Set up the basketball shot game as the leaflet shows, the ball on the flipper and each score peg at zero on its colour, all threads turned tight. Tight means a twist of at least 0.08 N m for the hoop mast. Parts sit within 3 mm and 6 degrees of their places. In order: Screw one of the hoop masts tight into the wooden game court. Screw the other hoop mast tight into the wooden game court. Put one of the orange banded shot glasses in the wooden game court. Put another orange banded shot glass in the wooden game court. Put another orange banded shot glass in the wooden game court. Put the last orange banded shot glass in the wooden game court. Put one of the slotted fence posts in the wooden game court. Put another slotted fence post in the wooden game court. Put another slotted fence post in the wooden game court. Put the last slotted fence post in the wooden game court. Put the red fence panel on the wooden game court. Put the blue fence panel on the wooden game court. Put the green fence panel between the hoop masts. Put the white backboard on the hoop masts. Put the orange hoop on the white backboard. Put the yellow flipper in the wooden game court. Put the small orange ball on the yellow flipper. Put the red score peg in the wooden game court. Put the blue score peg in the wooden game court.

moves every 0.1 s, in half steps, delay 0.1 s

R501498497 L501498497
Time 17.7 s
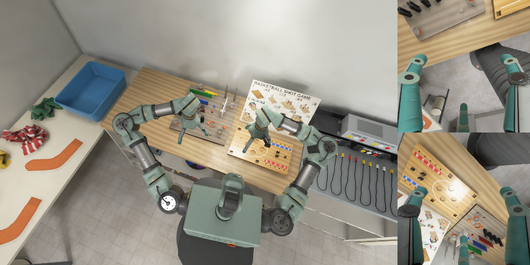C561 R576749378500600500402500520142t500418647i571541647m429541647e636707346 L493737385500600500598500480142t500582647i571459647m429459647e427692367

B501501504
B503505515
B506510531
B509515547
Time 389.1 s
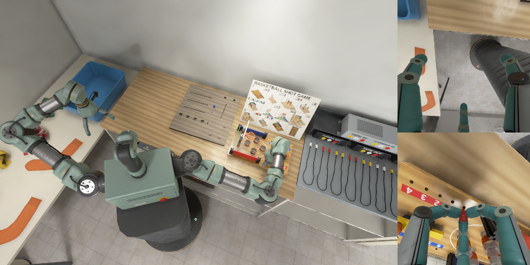C561 R609808369498600498407499537011t500486632i512506632m489506632e578744307 L369737401500600500597500523142t500582647i571459647m429459647e315692358

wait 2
R496498497
R496500497
R496504497
R498508496501500502500
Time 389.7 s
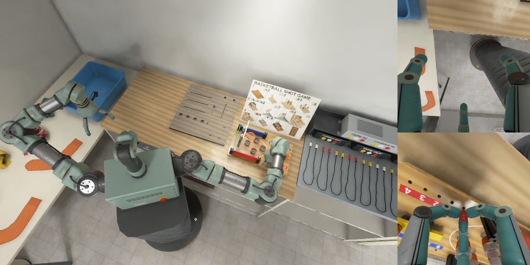C561 R608809369499600498407499537011t500486632i512506632m489506632e578745307 L369737401500600500597500523142t500582647i571459647m429459647e315692358

R498510496
R499512498
hold
hold
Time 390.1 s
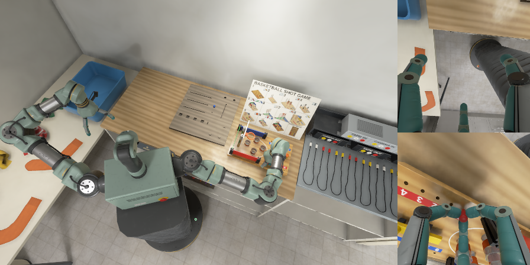C561 R608811369498600498407498537010t500486632i512506631m489506632e577745307 L369737401500600500597500523142t500582647i571459647m429459647e315692358

R498502496
hold
hold
R498494496
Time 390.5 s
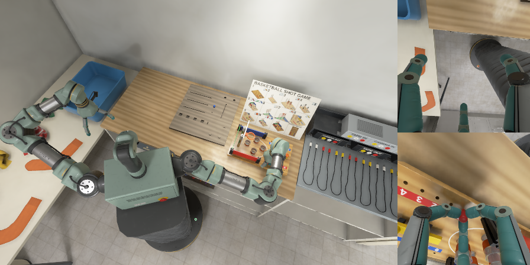C561 R608811369498600498407499537010t500486631i511506631m489506632e578746307 L369737401500600500597500523142t500582647i571459647m429459647e315692358

R498488496
R499486498e500500500
hold
hold
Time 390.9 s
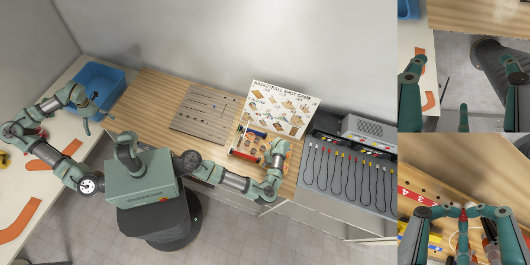C561 R608809369498600498407498537011t500486632i512506632m489506632e578745307 L369737401500600500597500523142t500582647i571459647m429459647e315692358

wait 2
R499496498502500499500
R497498499
hold
R497500499502500499500
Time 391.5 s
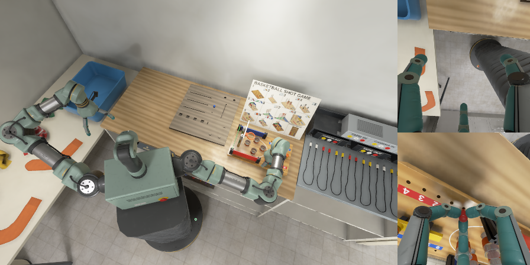C561 R608809369498600499407498537011t500486632i512506632m489506632e577746307 L369737401500600500597500523142t500582647i571459647m429459647e315692358

R497500499
R497504499504500498500
R497506499
R498508496
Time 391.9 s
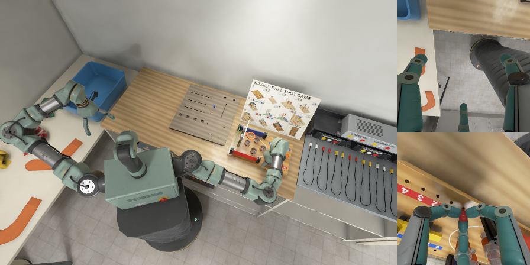C561 R608810369498600500407499537011t500486632i512506632m489506632e577746307 L369737401500600500597500523142t500582647i571459647m429459647e315692358

Rt500503499i497498498
R499502498
hold
hold
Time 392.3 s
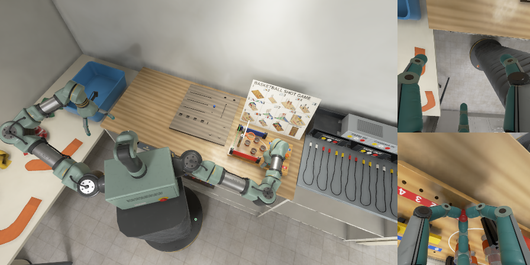C561 R608811369499600501407499537011t500486632i512506632m489506632e577747306 L369737401500600500597500523142t500582647i571459647m429459647e315692358

hold
R499502498
R499506498498500501500
R498510496
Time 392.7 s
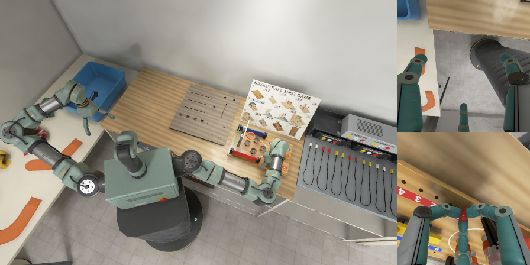C561 R608812369499600501407499537011t500486632i512506632m489506632e577748306 L369737401500600500597500523142t500582647i571459647m429459647e315692358

R499510498
R498508496
hold
hold
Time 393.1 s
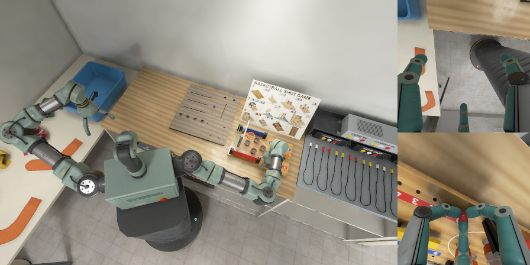C561 R608814369498600500407499537011t500486632i512506632m489506632e577748307 L369737401500600500597500523142t500582647i571459647m429459647e315692358

Rt500502499i497498499m503498498
Rt500501500i499499500m501499500
Rt500499500i501500500m499500500
Rt500498500i502501500m498501500
